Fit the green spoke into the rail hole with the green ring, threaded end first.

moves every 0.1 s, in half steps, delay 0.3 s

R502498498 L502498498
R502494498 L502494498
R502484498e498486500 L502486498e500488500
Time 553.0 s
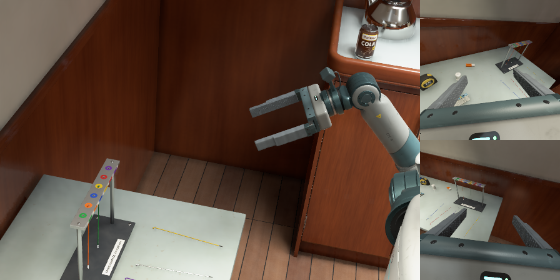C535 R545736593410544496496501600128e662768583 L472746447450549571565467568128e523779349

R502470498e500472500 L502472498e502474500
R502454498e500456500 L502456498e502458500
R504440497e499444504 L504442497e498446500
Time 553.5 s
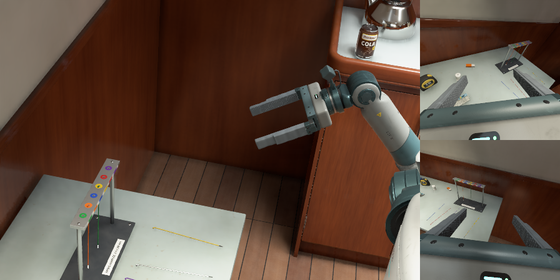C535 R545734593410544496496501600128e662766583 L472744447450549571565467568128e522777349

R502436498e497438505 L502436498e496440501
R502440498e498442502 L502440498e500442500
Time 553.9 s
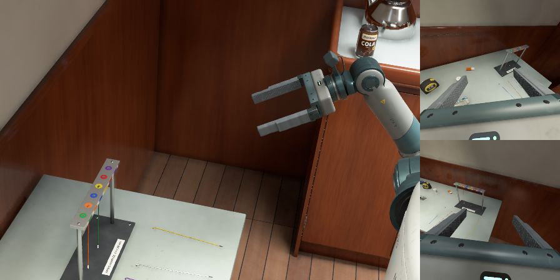C535 R545724593410544496496501600128e662757584 L473734447450549571565467568128e522768349

R502436498e498440502 L502438498e500442500
R502438498e500440502 L502440498e500442500
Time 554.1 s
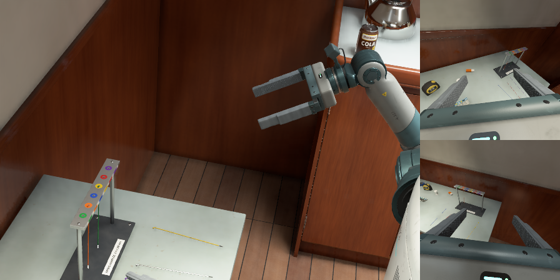C535 R545720593410544496496501600128e662752584 L472730447450549571565467568128e521763350

R501440496e500442500 L502442498e502444500
R501440496e500442500 L502440498e502444500
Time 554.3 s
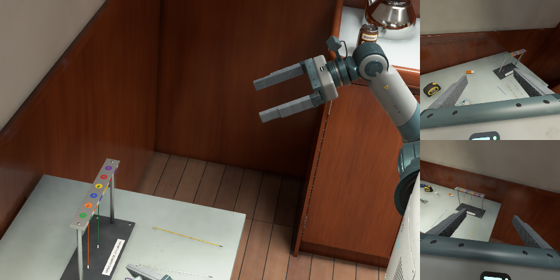C535 R545715593410544496496501600128e661748584 L472725447450549571565467568128e521759349

R503438495e500440500 L501438496e500442500
R504440497e500442500 L501440496e500442500
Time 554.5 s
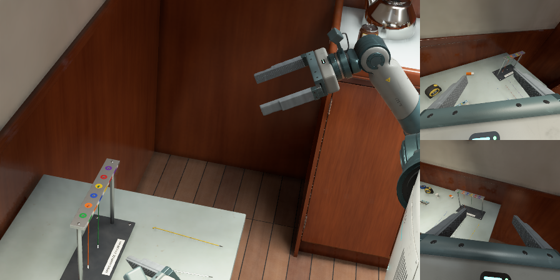C535 R545710593410544496496501600128e661743584 L472720447450549571565467568128e521754350

R504446497e502446498 L502446498e504446499
R502456498e503454493 L502458498e512456498
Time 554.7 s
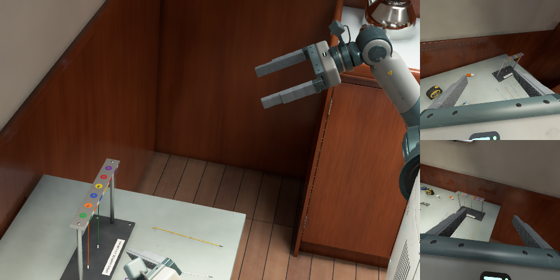C535 R545706593410544496496501600128e661738584 L472716447450549571565467568128e521749350

Re503468493 L504472497e510470498
R502484498
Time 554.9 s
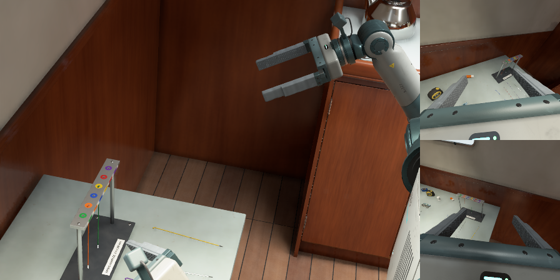C535 R545701593410544496496501600128e662734584 L472711447450549571565467568128e521745350

hold
L502496498
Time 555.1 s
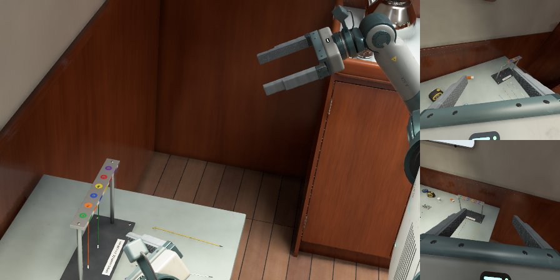C535 R545697593410544496496501600128e662730584 L472707447450549571565467568128e522741349

hold
hold
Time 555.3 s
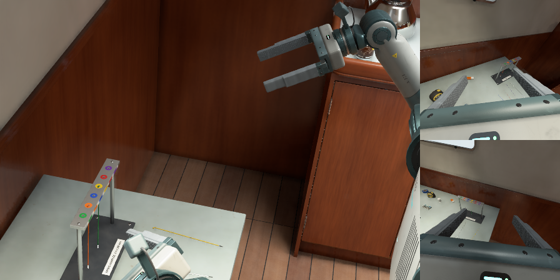C535 R545696593410544496496501600128e662728583 L472706447450549571565467568128e523739349

hold
R490502490500500500493
R474510485500500500486
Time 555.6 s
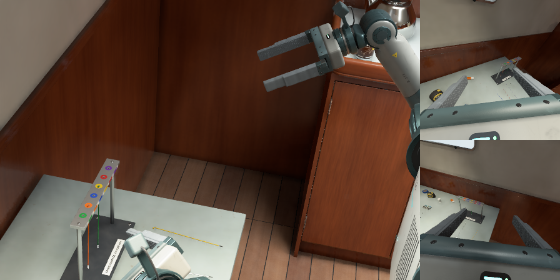C535 R545696593410544496496501600128e662728583 L472706447450549571565467568128e523739349

R447524472
R425534465500500500492
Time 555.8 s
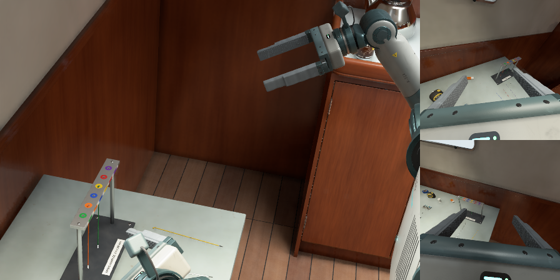C535 R545696593410544496496501600128e662728583 L472706447450549571565467568128e523739349

R409542456500504498500
R402544453497508496493
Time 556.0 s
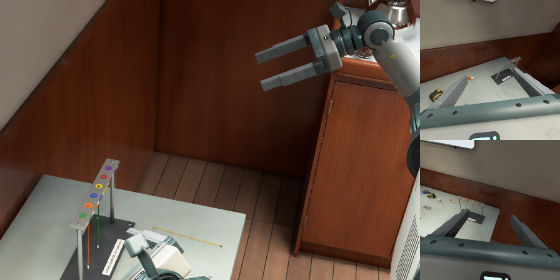C535 R542697592410544496496502600114e661728583 L473705447450549571565467568128e523739349

R398546452490518492500
R398544452485526487493
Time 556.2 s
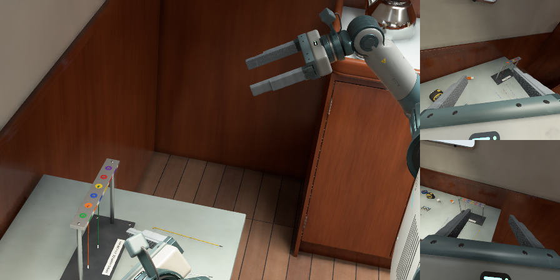C535 R536700589410544496496502600106e659727585 L472706447450549571565467568128e523739349

R402542453481532486500
R407540458480534484493
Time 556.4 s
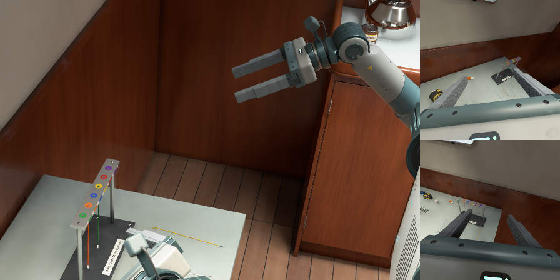C535 R528704586411546497498503600099e655726587 L472706447450549571565467568128e523739349

R417536462481532486500e388434558
R428530468483530485500e387442546
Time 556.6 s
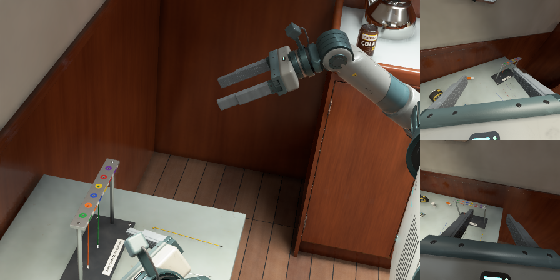C535 R520708582413549501506507600092e649724591 L472706447450549571565467568128e523739349

R437528472485528487500e385470526
R437528474485528487493e367518497
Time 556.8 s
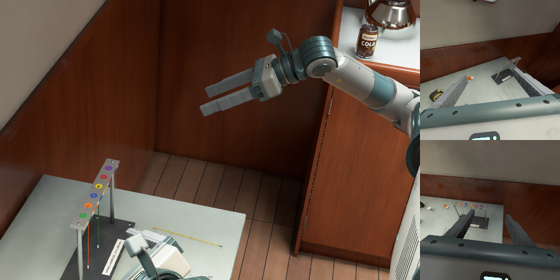C535 R512711579416553506515512598085e641720596 L472706447450549571565467568128e523739349

R430530470483530485500e343552471
R423532463480532484493
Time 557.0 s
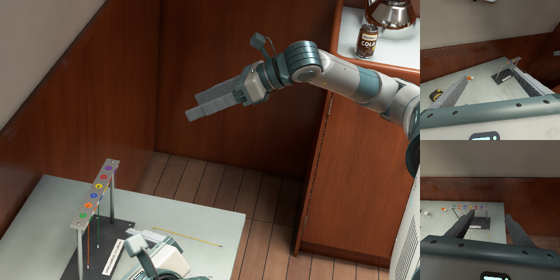C535 R506714576418557511524516596085e632715601 L472706447450549571565467568128e523739349

R416534458480534482500
R415536456479536480492
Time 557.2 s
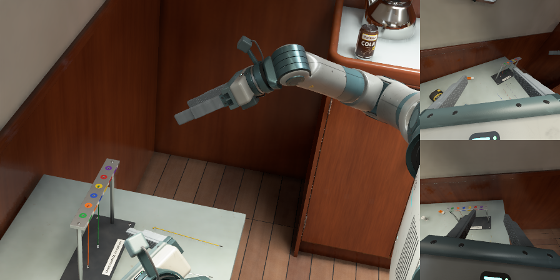C535 R501717575422560515532519593078e623714602 L472706447450549571565467568128e523739349

R417536456477538480500e339516442
R422536457477540480493e358488454
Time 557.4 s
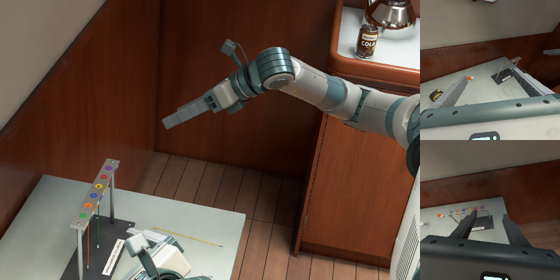C535 R493720572427566518543523587071e603722596 L472706447450549571565467568128e523739349

R428536460477540480500e375466467
R433536463477540480493e386456471
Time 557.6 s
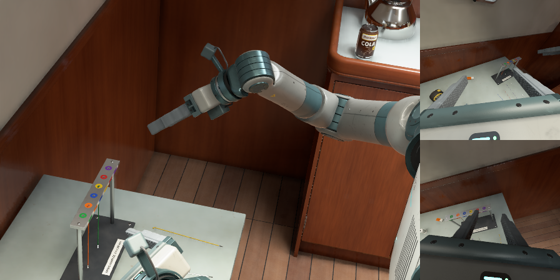C535 R488723569432570521551525582063e596724594 L472706447450549571565467568128e523739349

R438536466477540480500e396452471
R440534468477540480493e404450471
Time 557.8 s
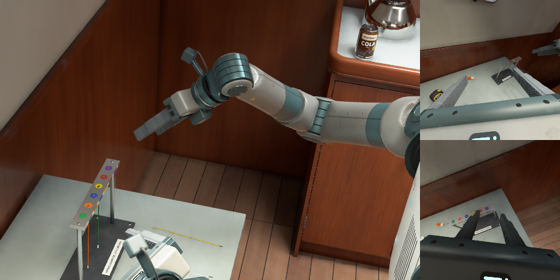C535 R481726566438575523561527575056e584724590 L472706447450549571565467568128e523739349

R445534471476540481500e411454467
R451534471476540481493e417460462
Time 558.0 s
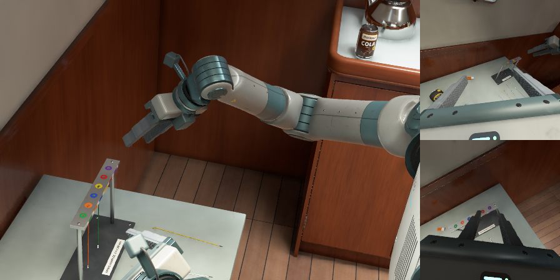C535 R476729563445580525570528566049e575721587 L472706447450549571565467568128e523739349

R455534473476540481500e425464463
R462532473477538480493e429464462
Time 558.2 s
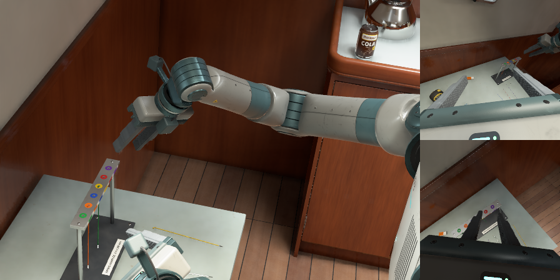C535 R471732561453584525579527556042e567717585 L472706447450549571565467568128e523739349

R466532474477538480500e435462464
R470532476476538481492e442464465
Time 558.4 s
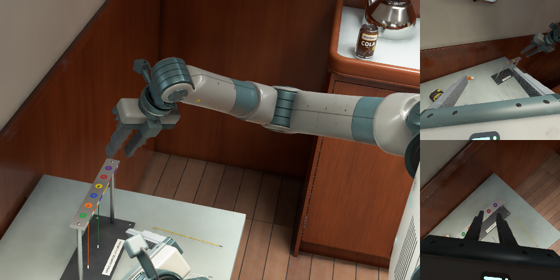C535 R467735559461589524586526545035e560714583 L472706447450549571565467568128e523739349

R475530479476540481500e448464468
R482530481476540481500e453464471
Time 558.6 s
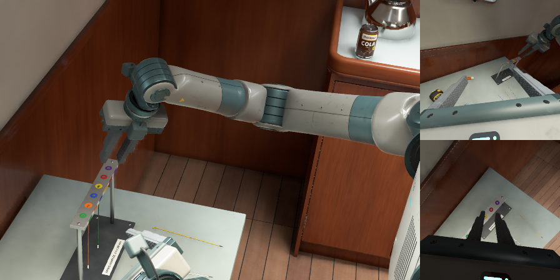C535 R463738557468592522591523534028e555711580 L472706447450549571565467568128e523739349

R486530482476540481500e457466472
R491528486477540480500e462466475
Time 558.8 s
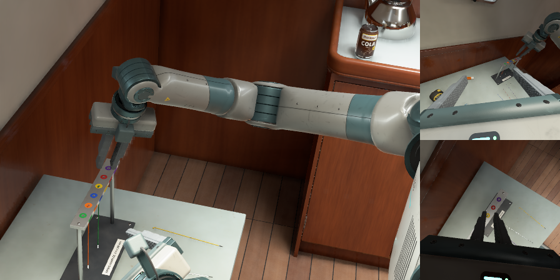C535 R461741555476595519595520522020e550708577 L472706447450549571565467568128e523739349

R495524487477540480500e465466477
R500522488478538482500e469470480
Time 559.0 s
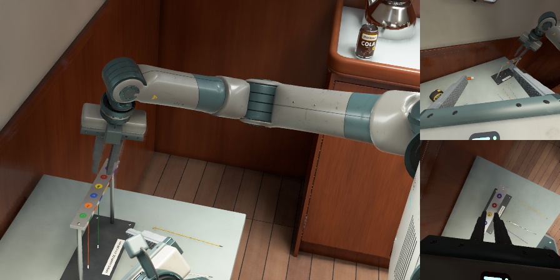C535 R459744553483597515598515510020e546705575 L472706447450549571565467568128e523739349

R502516491481532486500
R503514495485522489500
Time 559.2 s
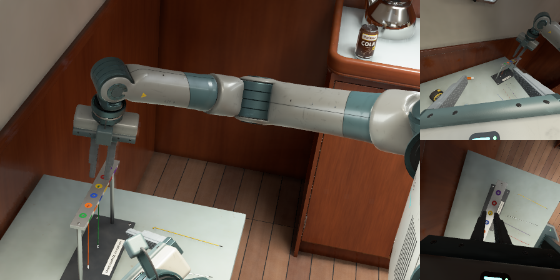C535 R458746552490599510599510498020e543702573 L472706447450549571565467568128e523739349

R504508497491514494500
R502506498
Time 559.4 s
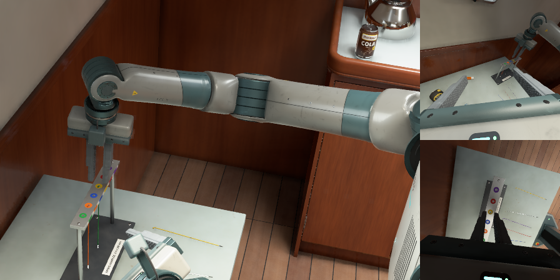C535 R458749551497600504599503485020e540699571 L472706447450549571565467568128e523739349

hold
hold
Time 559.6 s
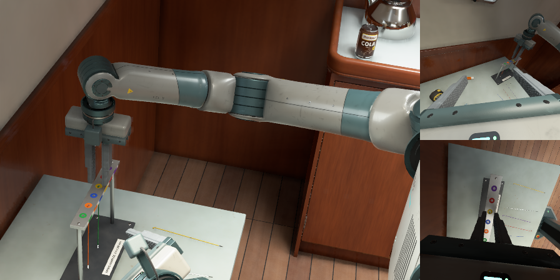C535 R458749551500600501598501481020e540699571 L472706447450549571565467568128e523739349

hold
hold
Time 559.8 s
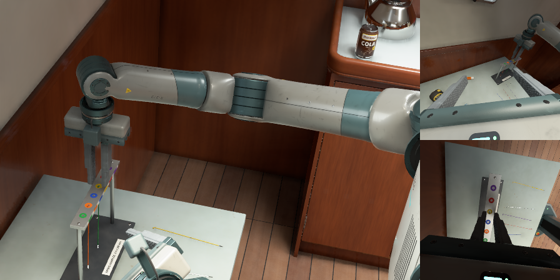C535 R458750551500600500598500480020e539699570 L472706447450549571565467568128e523739349

hold
R504498499
R506496499
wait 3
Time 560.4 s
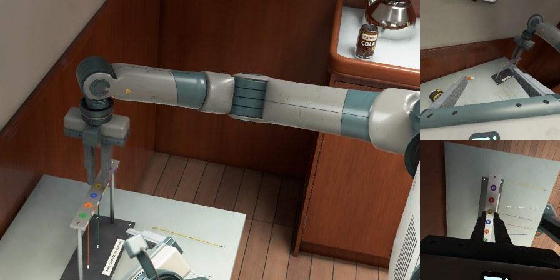C535 R458750551500600500598500479020e539699570 L472706447450549571565467568128e523739349

hold
R502500502
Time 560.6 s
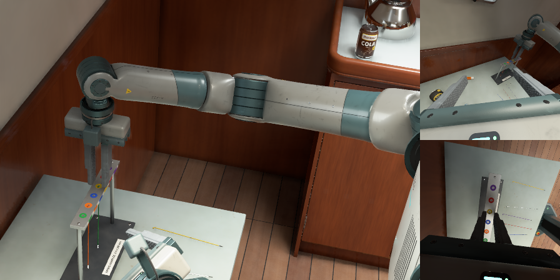C535 R458750551500600500598500479020e540699570 L472706447450549571565467568128e523739349

R501504504
R501508504
R501510504
R500510502
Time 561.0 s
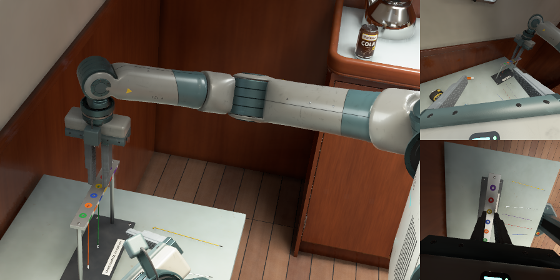C535 R458750551500600500598500479020e540699570 L472706447450549571565467568128e523739349

R502510502
R502508500
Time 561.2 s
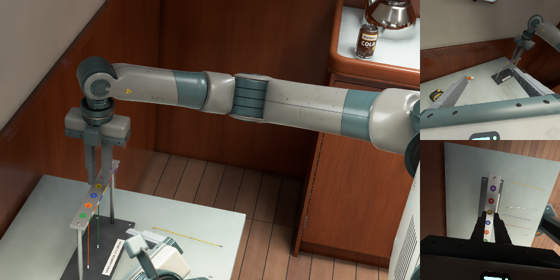C535 R458751552500600500598500479020e540699570 L472706447450549571565467568128e523739349

R502508500
R502506500
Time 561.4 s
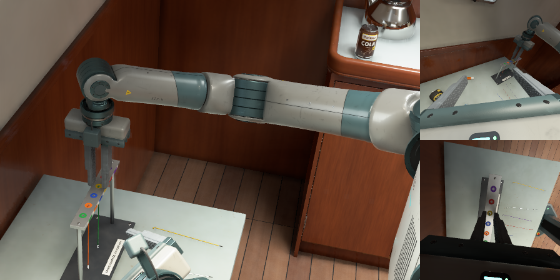C535 R458752552500600500598500479020e540700570 L472706447450549571565467568128e523739349

R502506498
R502506498
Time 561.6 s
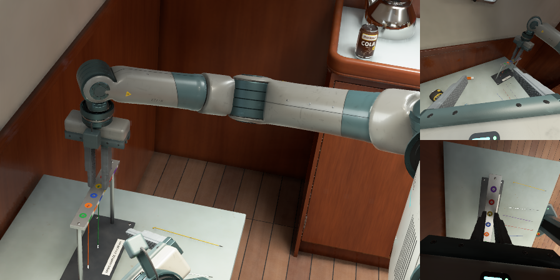C535 R458753552500600500598500479020e540700570 L472706447450549571565467568128e523739349

R502506498
R502498500
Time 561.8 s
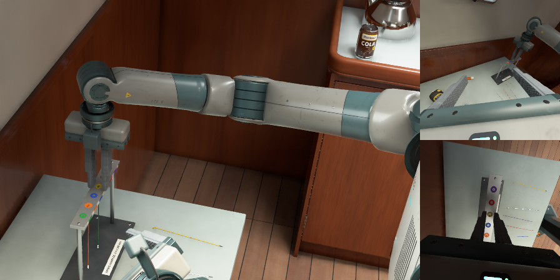C535 R458753552500600500598500479020e540701570 L472706447450549571565467568128e523739349

hold
hold
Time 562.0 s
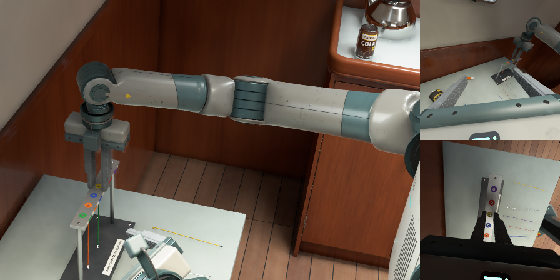C535 R458754552500600500598500479020e540701570 L472705447450549571565467568128e523739349

hold
hold
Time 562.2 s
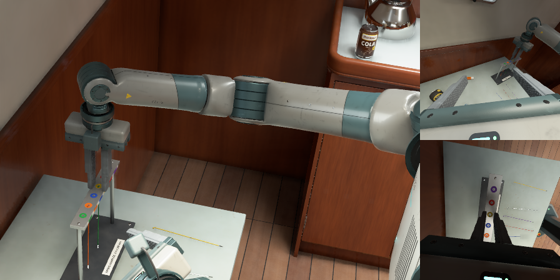C535 R458754552500600500598500479020e540701570 L473705447450549571565467568128e523739349

hold
R504498499500500500496
